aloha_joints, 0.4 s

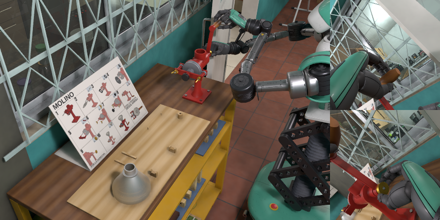R joints 70 42 -79 96 69 10 82, 582 40 190, 1 100 -1, 99 -1 16, 22, tips 13 27 124, 25 63 125, 7 65 125, -10 43 56, -22 42 51. L joints 79 22 -66 118 -16 -94 61, 562 8 339, 85 14 -51, -52 3 -85, 22, tips 16 -27 124, 24 -64 125, 7 -64 125, -10 -43 56, -22 -42 51. Torso joints 239. Base. Camera 17 1468 1024, 39 -68 -62, -87 -50 0
[1.377, 0.377, -1.148, 2.064, -0.280, -1.639, 1.064, 0.23, 0.016, -0.027, 0.124, 0.024, -0.064, 0.125, 0.007, -0.064, 0.125, -0.010, -0.043, 0.056, -0.022, -0.042, 0.051, 1.220, 0.736, -1.371, 1.675, 1.208, 0.181, 1.432, 0.23, 0.013, 0.027, 0.124, 0.025, 0.063, 0.125, 0.007, 0.065, 0.125, -0.010, 0.043, 0.056, -0.022, 0.042, 0.051, 0.239, 0.000, 0.000, 0.000]

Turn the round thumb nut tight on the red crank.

[1.377, 0.379, -1.148, 2.067, -0.278, -1.638, 1.062, 0.07, 0.018, -0.057, 0.113, 0.021, -0.048, 0.120, 0.006, -0.051, 0.120, -0.011, -0.042, 0.056, -0.021, -0.041, 0.052, 1.220, 0.737, -1.368, 1.677, 1.213, 0.175, 1.433, 0.07, 0.027, 0.068, 0.105, 0.020, 0.042, 0.117, 0.006, 0.047, 0.117, -0.010, 0.042, 0.057, -0.021, 0.042, 0.051, 0.239, 0.000, 0.000, 0.000]
